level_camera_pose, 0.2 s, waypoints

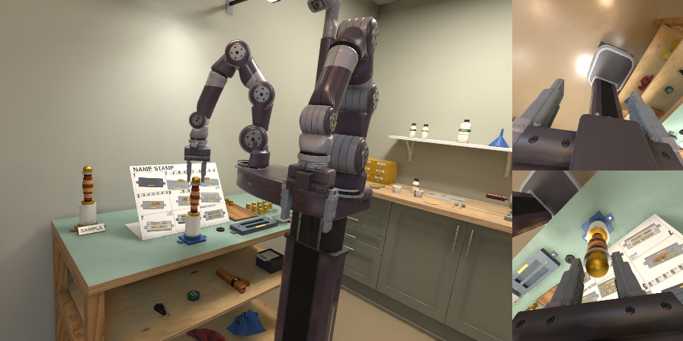R -210 251 1094, 0 100 0, -97 0 -24, 42. L 134 216 630, 1 100 1, -82 0 58, 94. Base. Camera 1363, 2 18 98, 100 -10 0
R448563524500600500403500476042 L534554408501600501418500558094 B500500500

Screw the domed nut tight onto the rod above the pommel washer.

R448563524500600500452500412042 L534554408501600501419500558094
